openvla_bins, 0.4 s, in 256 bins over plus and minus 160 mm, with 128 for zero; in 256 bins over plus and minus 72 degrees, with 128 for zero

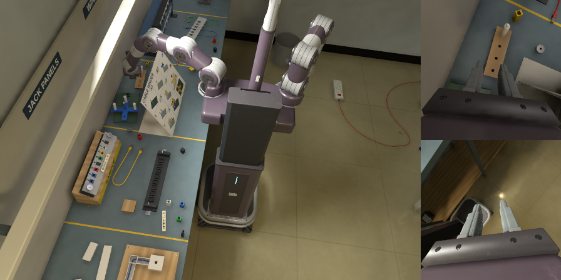R 396 -314 1909, -38 18 91, 76 -50 41, 36. L -446 -386 1995, -10 4 99, 99 -3 10, 31. Base. Camera 1553, 6 -57 -82

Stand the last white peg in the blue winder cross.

128 128 128 128 128 128 98 140 87 171 125 130 131 85 128 128 128
